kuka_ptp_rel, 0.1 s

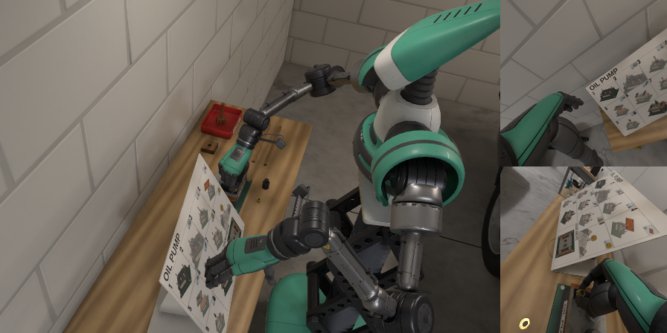R joints 46 43 -65 108 60 -55 -5, 422 -36 88, 0 0 -100, 47 88 0, 1, tips 14 35 124, 16 58 125, 7 44 68, -10 41 61, -21 40 55. L joints 2 57 41 118 66 -101 4, 372 465 342, 0 0 -100, -100 0 0, 96, tips 15 12 123, 21 -106 124, 4 -106 125, -13 -107 122, -28 -104 102. Torso joints 370. Base. Camera 390 1023 1132, 0 -74 -67, -99 -9 11

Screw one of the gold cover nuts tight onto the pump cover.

R: PTP_REL {A1 -1.71, A2 -0.72, A3 0.62, A4 1.77, A5 -6.87, A6 -2.97, A7 9.66}
R: GRIP(0.0)
R: SET_thumb({thumb_x 0.0, thumb_y -1.9, thumb_z 0.8})
R: SET_index({index_x -0.1, index_y 1.9, index_z 0.9})
L: PTP_REL {A1 -0.01, A2 -0.01, A3 0.04, A4 0.09, A5 0.01, A6 -0.05, A7 0.04}
